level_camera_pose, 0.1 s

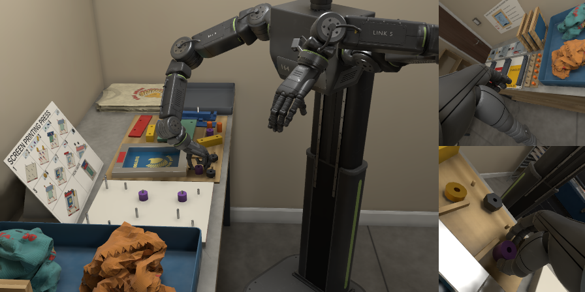R -93 927 1527, 1 100 0, 98 -1 20, 33, tips 13 18 104, 20 63 105, 5 63 105, -8 33 55, -18 33 49. L 142 470 972, 0 100 0, 76 0 66, 81, tips 13 10 103, 18 -89 104, 3 -90 105, -11 -90 102, -24 -88 86. Base. Camera 962, -1 48 88, 100 2 0
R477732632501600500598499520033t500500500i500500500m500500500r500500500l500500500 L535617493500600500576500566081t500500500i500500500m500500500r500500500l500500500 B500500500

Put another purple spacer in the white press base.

R477733632500600500598500520038t499496500i500502500m500502500r500500501l500500501
